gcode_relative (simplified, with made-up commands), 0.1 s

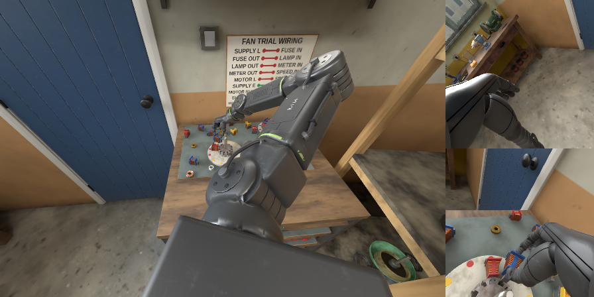R 245 -637 951, 12 23 -97, 87 -50 -1, 14, tips 13 21 104, 13 58 105, 5 38 53, -8 35 47, -18 35 43. L 504 262 1066, 0 0 -100, -100 0 0, 81, tips 13 10 103, 18 -89 104, 3 -90 105, -11 -90 102, -24 -88 86. Base. Head -75 43. Camera 73 -81 1406, 19 -71 -68, -97 -26 0

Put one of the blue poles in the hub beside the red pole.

T1 G91 G1 X0.3 Y0.1 Z-2.1 A0.0 B0.0 C0.0 S0.0
